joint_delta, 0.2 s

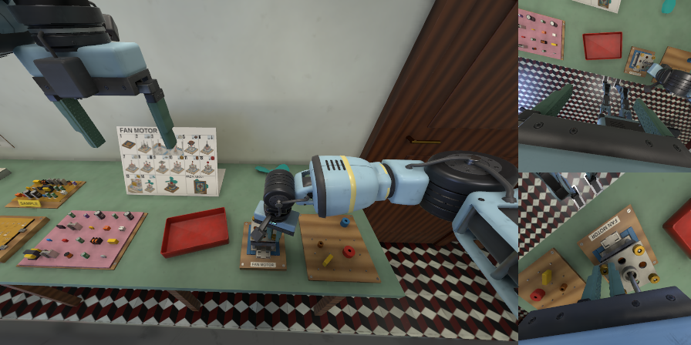R joints 103 18 -104 103 -96 76 106, 410 -35 109, 0 0 -100, 35 94 -1, 14. L joints 130 44 -73 108 118 -115 72, 377 212 464, 0 0 -100, 0 -100 0, 110. Torso joints 479. Base. Head 2 42. Camera 146 3 607, 74 3 -67, 3 -100 0

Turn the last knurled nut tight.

R488503514499493511776495 L498500499500499501499500 B500500500
